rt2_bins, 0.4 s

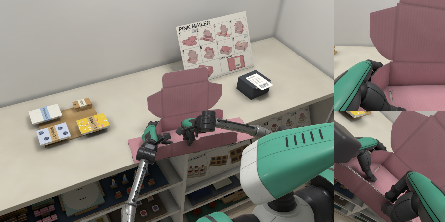R 606 38 861, 0 0 -100, 100 0 0, 0, tips 16 33 123, 22 45 124, 6 44 124, -12 47 122, -28 49 110. L 708 94 827, 27 -71 -65, -95 -8 -31, 85, tips 22 1 125, 21 -99 125, 4 -98 125, -12 -99 122, -28 -99 105. Base. Camera -242 546 1890, 67 -33 -66, -42 -91 2

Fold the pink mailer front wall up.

0 128 128 129 128 128 128 255 128 128 128 128 128 128 128 128 128 128 128 128 128 128 128 129 129 117 128 128 128 16 127 131 128 128 129 128 128 128 128 128 128 128 128 128 128 128 128 128
